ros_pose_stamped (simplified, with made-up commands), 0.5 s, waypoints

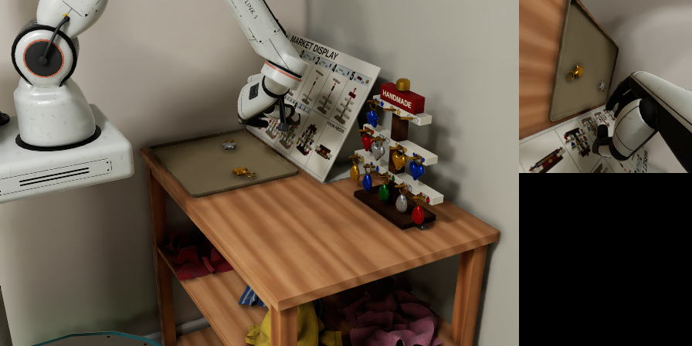R 604 60 134, 68 39 -63, -61 77 -19, 21, tips 24 37 155, 24 96 156, 8 62 105, -14 57 94, -31 56 84. Camera -146 -1335 726, 41 81 -42, 89 -45 -1
pose: {position: {x: 0.6043, y: 0.0596, z: 0.1337}, orientation: {x: -0.337, y: 0.836, z: 0.058, w: 0.428}}
gripper: {position: 0.0210}
thumb: {thumb_x: 0.0241, thumb_y: 0.0368, thumb_z: 0.1546}
index: {index_x: 0.0244, index_y: 0.0962, index_z: 0.1562}
middle: {middle_x: 0.0083, middle_y: 0.0620, middle_z: 0.1051}
ring: {ring_x: -0.0139, ring_y: 0.0570, ring_z: 0.0937}
little: {little_x: -0.0307, little_y: 0.0555, little_z: 0.0841}

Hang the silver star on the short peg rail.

pose: {position: {x: 0.5604, y: 0.2341, z: 0.0586}, orientation: {x: -0.487, y: 0.852, z: 0.075, w: 0.180}}
gripper: {position: 0.0214}
thumb: {thumb_x: 0.0242, thumb_y: 0.0363, thumb_z: 0.1546}
index: {index_x: 0.0243, index_y: 0.0961, index_z: 0.1562}
middle: {middle_x: 0.0083, middle_y: 0.0621, middle_z: 0.1053}
ring: {ring_x: -0.0140, ring_y: 0.0576, ring_z: 0.0928}
little: {little_x: -0.0301, little_y: 0.0555, little_z: 0.0839}
